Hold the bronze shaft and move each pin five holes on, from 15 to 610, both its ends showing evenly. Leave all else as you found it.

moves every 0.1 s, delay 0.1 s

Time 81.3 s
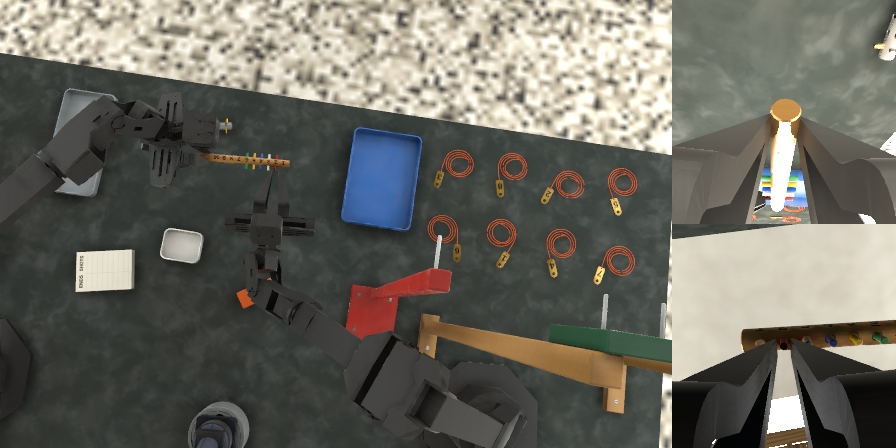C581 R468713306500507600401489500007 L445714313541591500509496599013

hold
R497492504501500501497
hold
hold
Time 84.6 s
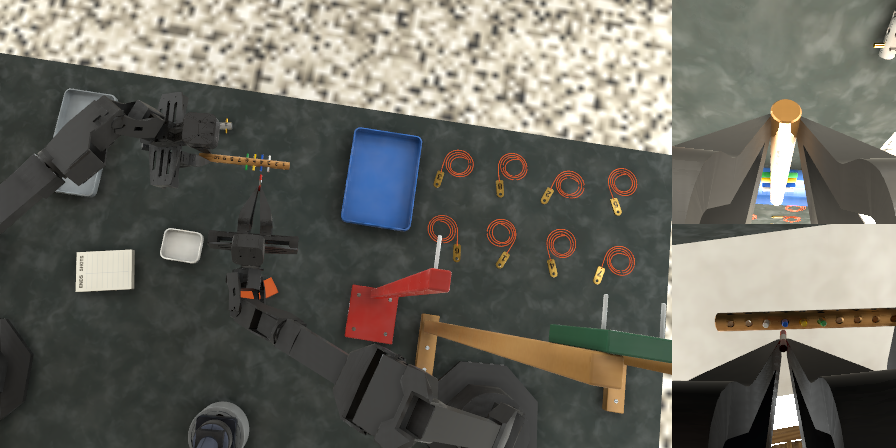C581 R461712298500507600401488501003 L445714313541591500510496599013

R475491499
R480491499
R486491504
R491491508
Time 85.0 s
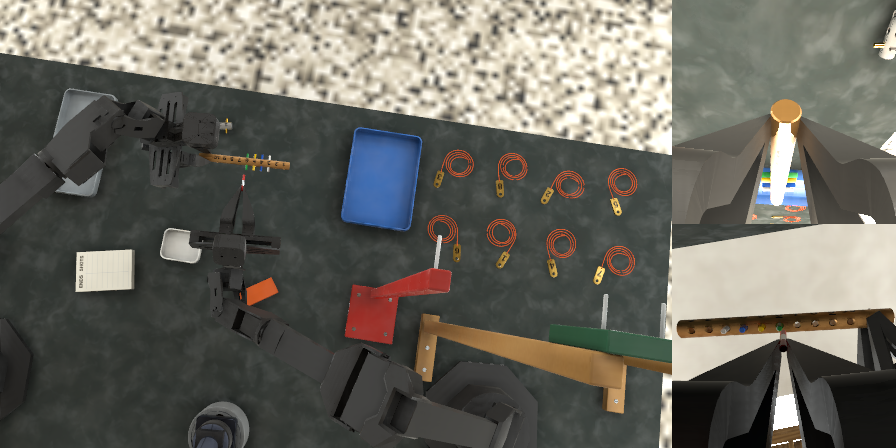C581 R454712298501506600401486502003 L445714313541591500510496599013

R494491509501499501500
R496492510
R497492509
R497492508
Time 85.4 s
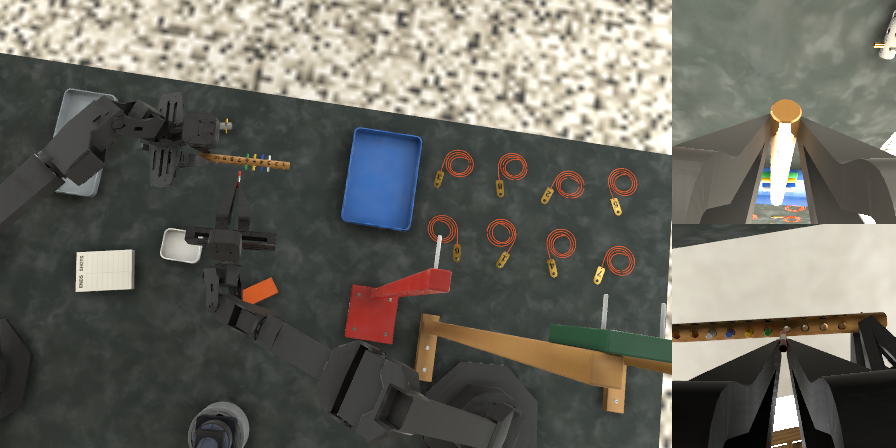C581 R452712300500507600401486501003 L445714313541591500510496599013

hold
hold
hold
R498491503
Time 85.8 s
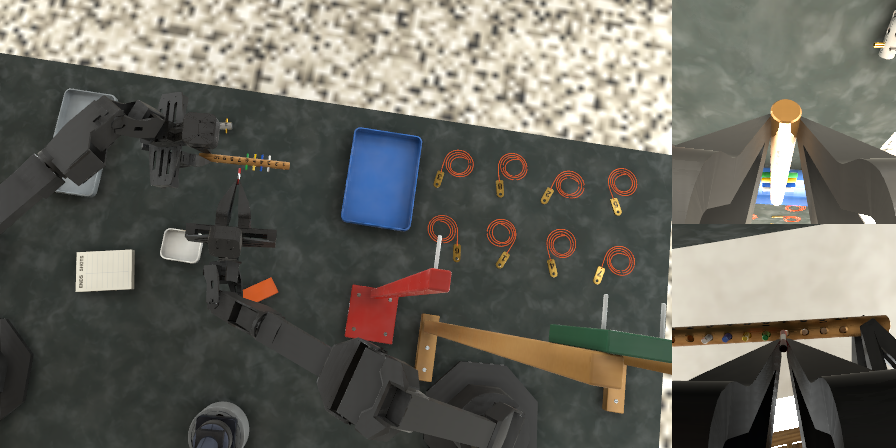C581 R452713301500507600401486501003 L445714313541591500510496599013

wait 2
R497489505
R496488507
R496488507
R497489506
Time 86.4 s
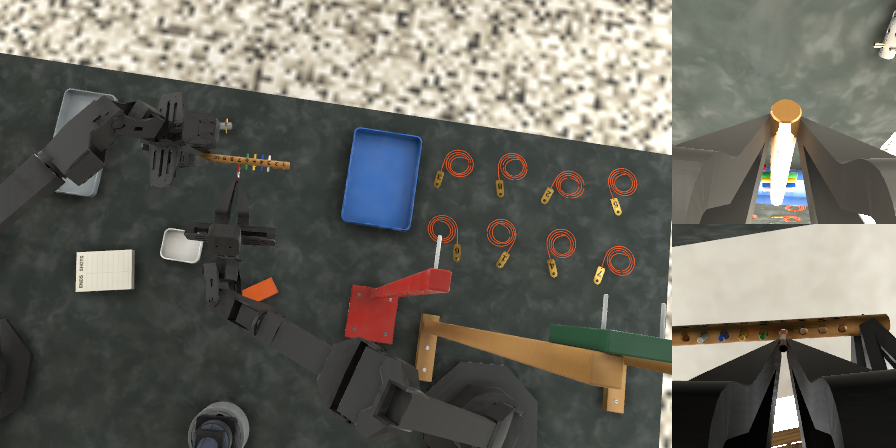C581 R452712302500507600401486501003 L445714313541591500510496599013

R498490505
R499491506
R498491506
R498490507
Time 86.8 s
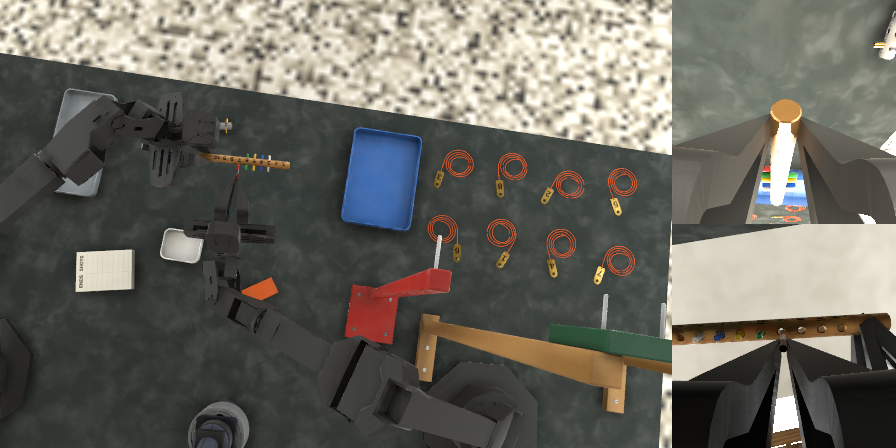C581 R452712303500507600401486501003 L445714313541591500510496599013

hold
hold
hold
R500490505
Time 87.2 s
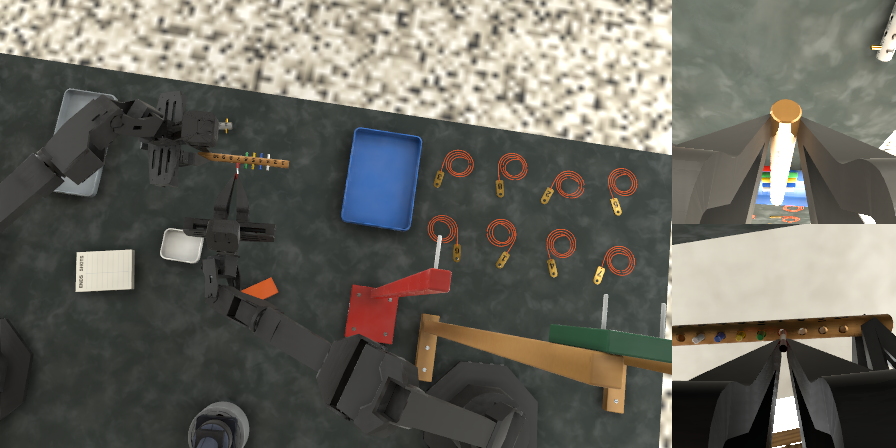C581 R452712303500507600401486501003 L444714314541591500509496599013

R500490506
R501489507
R501489507
R500489507
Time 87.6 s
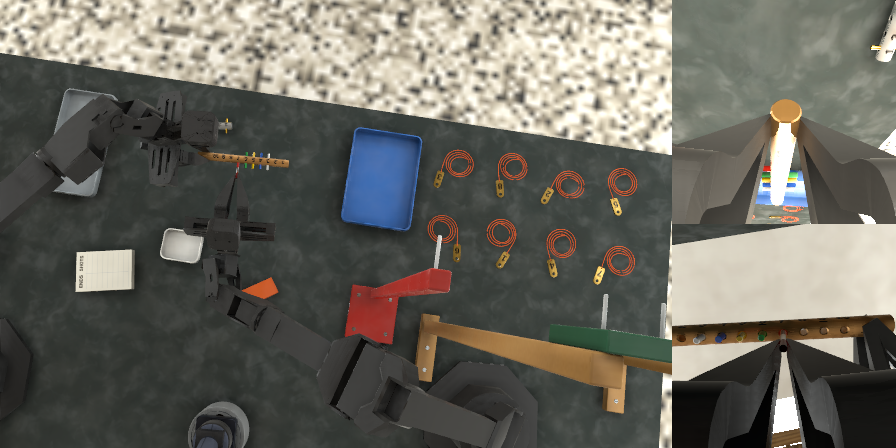C581 R452712304500507600401486501003 L444714314541591500509496600013

R499489506
R498489505502500502500
hold
hold
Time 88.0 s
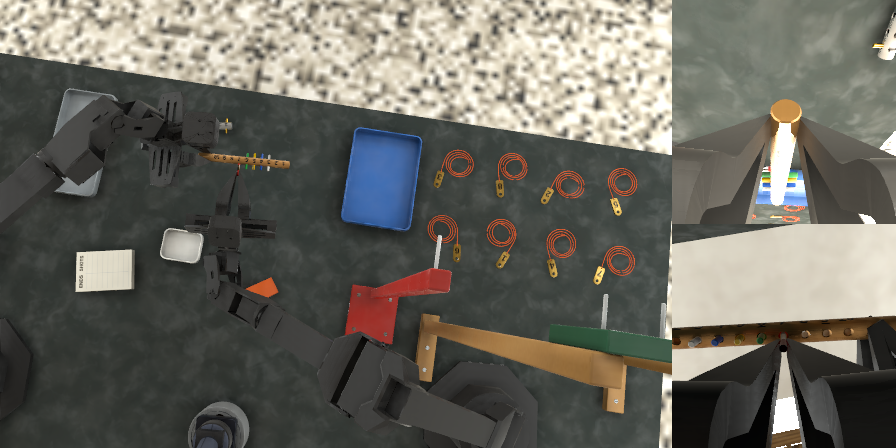C581 R452712305500507600401486501003 L445714313541591500509496599013

hold
R498490503
R499490503
R499490505
R499490507
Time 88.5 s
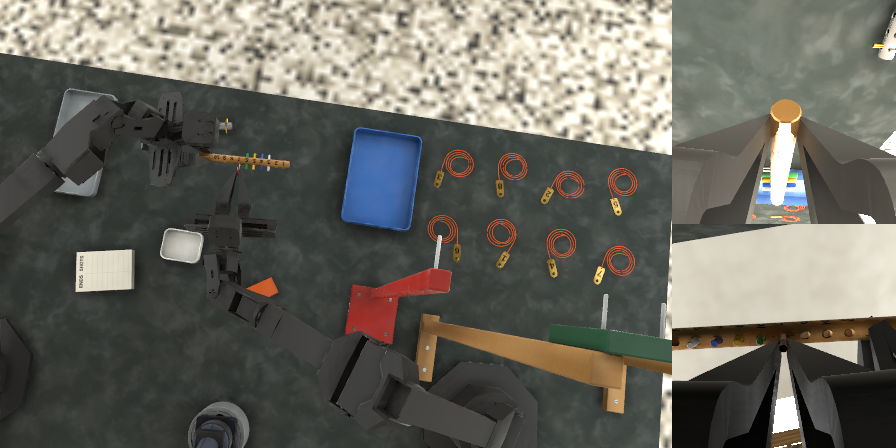C581 R452712305500507600401486501003 L445714313541591500509496599013

R499490509
R499490509
R498490509
R498490508
